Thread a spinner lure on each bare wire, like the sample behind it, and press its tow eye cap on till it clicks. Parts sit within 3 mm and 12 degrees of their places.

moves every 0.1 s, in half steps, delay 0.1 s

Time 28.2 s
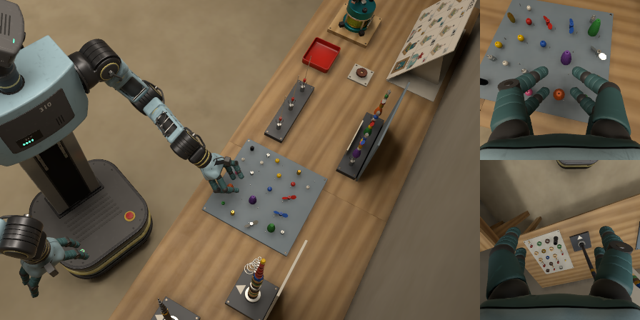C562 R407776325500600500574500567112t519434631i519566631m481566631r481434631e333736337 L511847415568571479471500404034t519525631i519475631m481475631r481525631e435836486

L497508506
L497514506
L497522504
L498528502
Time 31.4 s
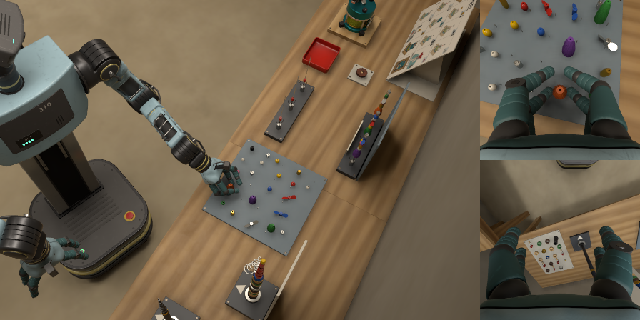C562 R407776325500600500574500567112t519434631i519566631m481566631r481434631e333736337 L510856415568571479471500404011t519512631i519485631m481482632r481518632e431837488

Lt500494500i500505500m500500499r500500499
Li500505500
Li500505500
Lr500499500
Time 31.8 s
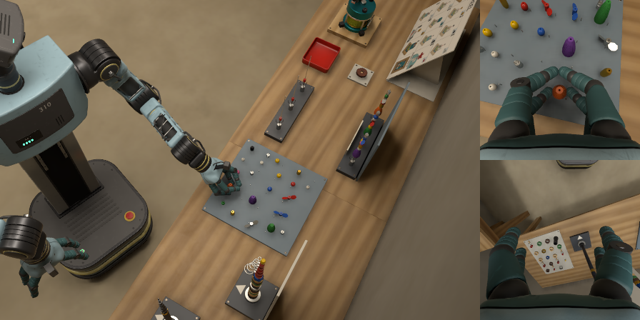C562 R407776325500600500574500567112t519434631i519566631m481566631r481434631e333736337 L510856415568571479471500404000t519505632i519491632m481481631r481518631e431837488

Lt500495498i500505497m500506498r500493498
hold
Lt500496498r500494498
Li500505498
hold
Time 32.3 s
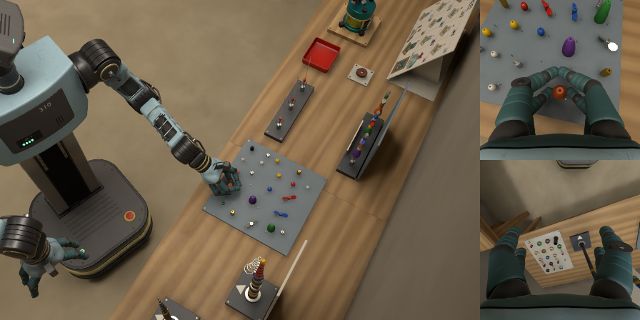C562 R407776325500600500574500567112t519434631i519566631m481566631r481434631e333736337 L510856415568571479471500404000t519504631i519491631m481482631r481517631e431837488

hold
L498494502
L498484502i500504498
L502464509
L507442518
L517424542
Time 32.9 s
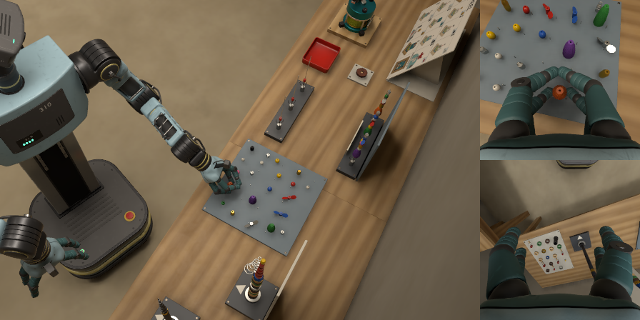C562 R407776325500600500574500567112t519434631i519566631m481566631r481434631e333736337 L511853416568571479471500404000t519504631i519491631m481482631r481517631e431836487

L527416566t500498498e527482531
L534414590500502500500e528476546
L542416603t500498499
L545422610
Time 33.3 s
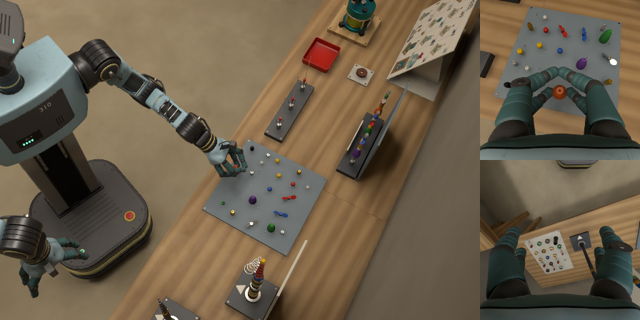C562 R407776325500600500574500567112t519434631i519566631m481566631r481434631e333735337 L515839427567571479470500405000t519504630i519491631m481482631r481517631e435834492

L549426613
L549430613
L550434615e520474536
L552438617502500498500e522472535
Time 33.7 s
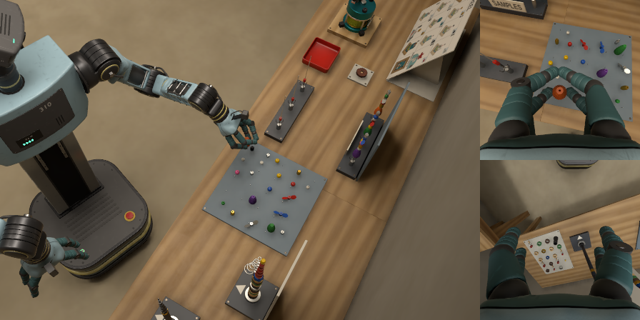C562 R407776325500600500574500567112t519434631i519566631m481566631r481434631e333736337 L523827446567571478469499405000t519504631i519491631m481482631r481517631e438830499

L554440618e524470533
L554442618e528470527
L556442618500500500500t500498499e530466524
L558446618e535464523
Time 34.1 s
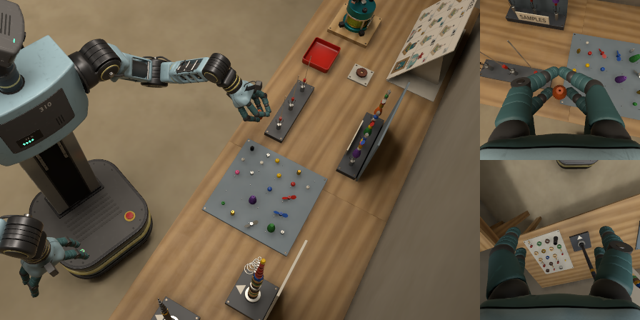C562 R407776325500600500574500567112t519434631i519566631m481566631r481434631e333736337 L534816468567571478469500405000t519504631i519491631m481482631r481517631e443824505

L560448619
L562452617500500498500
L564452617
L566456616502500498500
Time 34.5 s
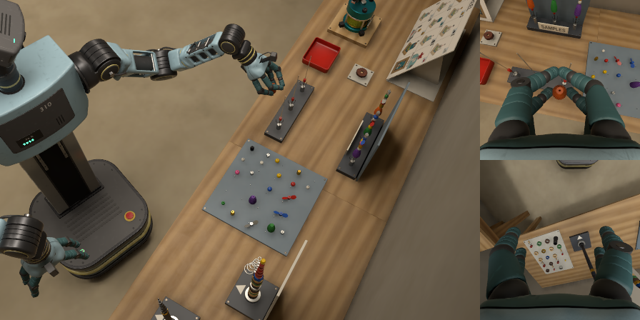C562 R407776325500600500574500567112t519434631i519566631m481566631r481434631e333736337 L544809485567571477468499405000t519504631i519491631m481482631r481517631e448819508

L571460615
L575466611502500498500
L580472608
L578480596
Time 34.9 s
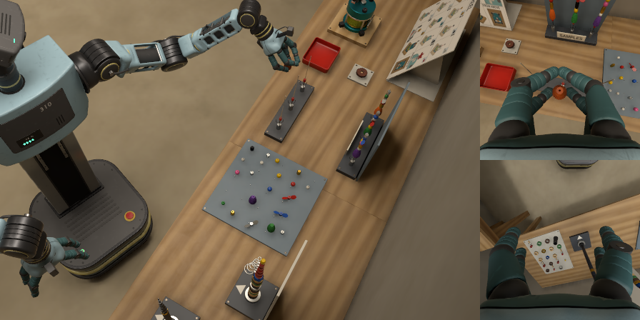C562 R407776325500600500574500567112t519434631i519566631m481566631r481434631e333736337 L556803504566571476467499406000t519504631i519491631m481482631r481517631e456809511

L571490576
L555496553
L537500533
L519502518
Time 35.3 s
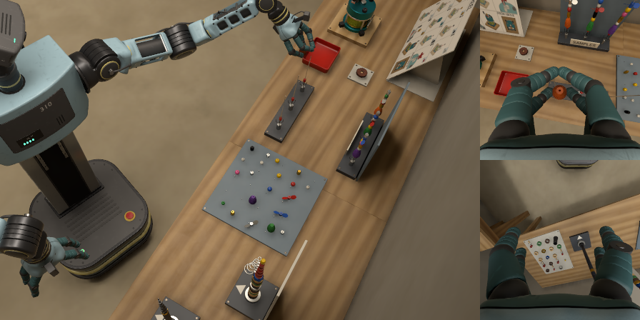C562 R408776325500600500574500567112t519434631i519566631m481566631r481434631e333736337 L568801516566571476467499406000t519504631i519491631m481482631r481517631e463795512

Li500503499
hold
hold
L498498500i500503498
Le499492506
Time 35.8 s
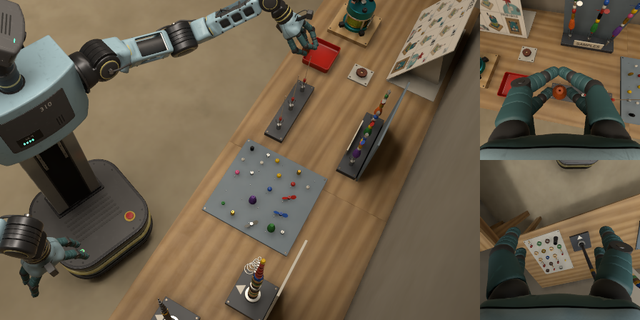C562 R407776325500600500574500567112t519434631i519566631m481566631r481434631e333736337 L570801518567571477468500405000t519504631i519491631m481482631r481517631e464792512

hold
hold
L505498497
L514500492
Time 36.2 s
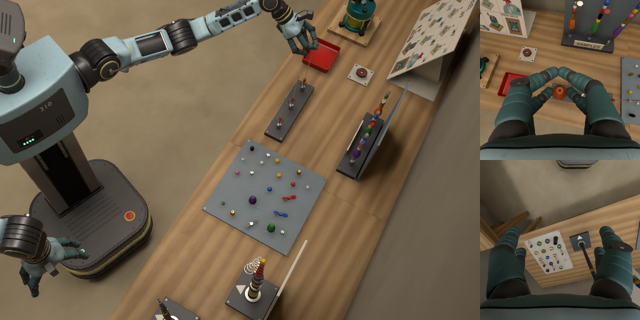C562 R407776325500600500574500567112t519434631i519566631m481566631r481434631e333735337 L570801518567571477468500405000t519504631i519491630m481482631r481517631e464791513

L520502489
L520502491
L515506495
L509506498
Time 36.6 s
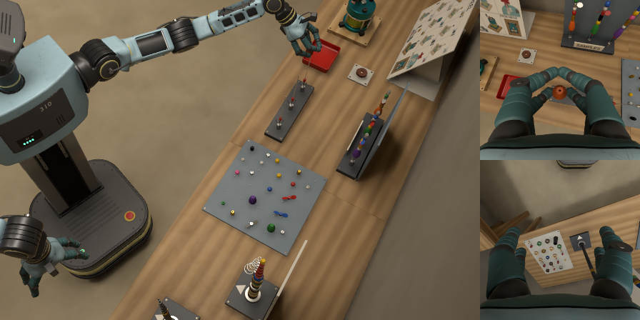C562 R407776325500600500574500567112t519434631i519566631m481566631r481434631e333735337 L573802516567571477468500405000t519504631i519491630m481482631r481517631e466788512

L502506498
L498506500
L496506499
L496506499
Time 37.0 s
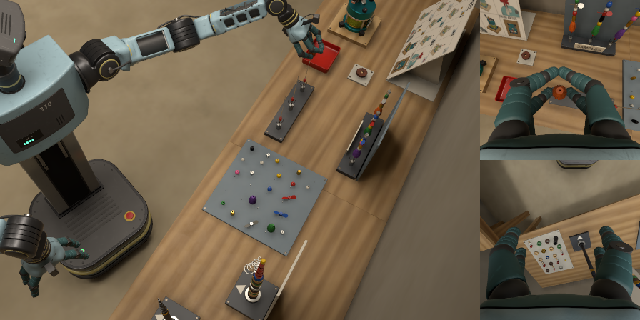C562 R407776325500600500574500567112t519434631i519566631m481566631r481434631e333735337 L575803516567571477468500405000t519504631i519491630m481482631r481517631e466786512

L496506499
L496508501
hold
hold
